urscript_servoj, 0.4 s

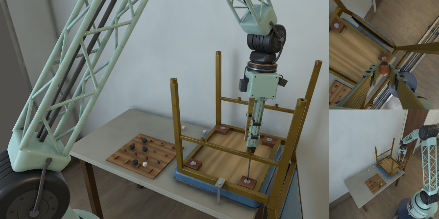R joints 70 33 108 -2 46 41, 255 -650 286, -6 9 -99, -94 32 9, 32. Torso joints 46. Base. Camera -447 -189 803, 87 -20 -44, -25 -97 -6
servoj([1.2237, 0.5725, 1.8779, -0.0406, 0.7997, 0.7114])
rq_move(209)
set_torso([0.046])
set_base([0.000, 0.000, 0.0000])

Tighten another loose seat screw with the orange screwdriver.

servoj([1.2325, 0.5727, 1.8848, -0.0097, 0.7765, 1.3644])
rq_move(255)
